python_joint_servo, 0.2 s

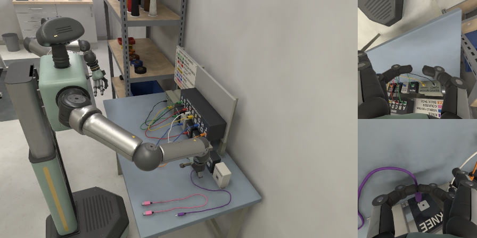R joints 75 57 -93 78 -54 13 26, 608 -328 35, 20 39 -90, 3 91 40, 0, tips 0 -10 129, 23 77 145, 0 8 131, -23 77 145. L joints 88 125 -93 137 -67 10 -18, 266 440 155, 28 -27 -92, 52 85 -9, 18, tips 0 19 129, 23 -101 131, 0 -17 130, -23 -96 135. Torso joints 743. Base. Camera 99 -1102 1020, 36 73 -59, 92 -39 8
right.servo_j([1.314, 0.991, -1.621, 1.369, -0.941, 0.219, 0.461])
right.gripper.move(0.000)
right.move_thumb(0.000, -0.010, 0.129)
right.move_index(0.023, 0.077, 0.145)
right.move_middle(0.000, 0.008, 0.131)
right.move_ring(-0.023, 0.077, 0.145)
left.servo_j([1.543, 2.190, -1.617, 2.392, -1.174, 0.171, -0.310])
left.gripper.move(0.018)
left.move_thumb(0.000, 0.019, 0.129)
left.move_index(0.023, -0.101, 0.131)
left.move_middle(0.000, -0.017, 0.130)
left.move_ring(-0.023, -0.096, 0.135)
torso.move(0.743)
base.move(0.000, 0.000, 0.000)

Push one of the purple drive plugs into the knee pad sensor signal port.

right.servo_j([1.309, 0.960, -1.618, 1.343, -0.938, 0.220, 0.471])
right.move_thumb(0.000, -0.003, 0.125)
right.move_index(0.023, 0.078, 0.145)
right.move_middle(0.000, -0.003, 0.124)
right.move_ring(-0.023, 0.078, 0.145)
left.servo_j([1.544, 2.190, -1.617, 2.393, -1.174, 0.171, -0.310])
left.move_thumb(0.000, 0.018, 0.128)
left.move_index(0.023, -0.103, 0.128)
left.move_middle(0.000, -0.017, 0.131)
left.move_ring(-0.023, -0.101, 0.131)
